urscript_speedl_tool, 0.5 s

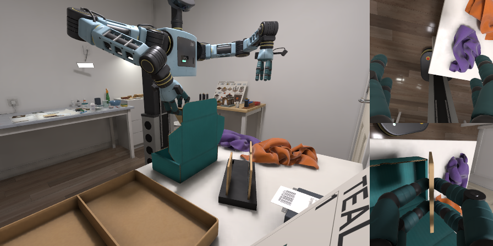R -14 131 680, 38 82 42, 54 -57 62, 0, tips 19 -8 130, 19 8 131, -19 8 131, -19 -8 131. L 392 11 914, 0 100 0, -52 0 -86, 112, tips 19 66 131, 19 -66 131, -19 -66 131, -19 66 131. Base. Camera 331, 0 25 97, 100 1 0

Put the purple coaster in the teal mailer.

speedl(in_tool([0.001, -0.001, 0.003, 0.00, 0.00, 0.00]), a=5) # right
rq_move(255) # right
set_thumb([0.000, 0.000, 0.000]) # right
set_index([0.000, 0.000, 0.000]) # right
set_middle([0.000, 0.000, 0.000]) # right
set_ring([0.000, 0.000, 0.000]) # right
speedl(in_tool([0.000, 0.000, 0.000, 0.00, 0.00, 0.00]), a=5) # left
rq_move(0) # left
set_thumb([0.000, 0.000, 0.000]) # left
set_index([0.000, 0.000, 0.000]) # left
set_middle([0.000, 0.000, 0.000]) # left
set_ring([0.000, 0.000, 0.000]) # left
set_base([0.000, 0.000, 0.000])
